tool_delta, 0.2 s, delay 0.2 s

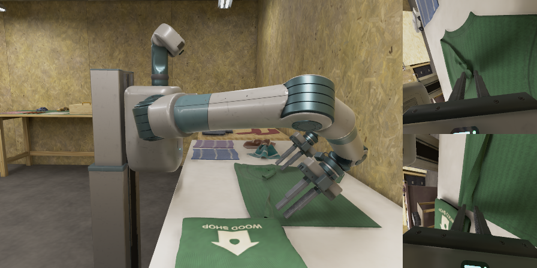R 249 364 826, -71 71 2, 71 71 -1, 24. L 376 365 1333, -71 70 0, 70 71 -1, 24. Base. Camera 1206, 0 16 99, 100 0 0

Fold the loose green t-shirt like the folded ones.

R500510482500500500500 L500510482499500500500
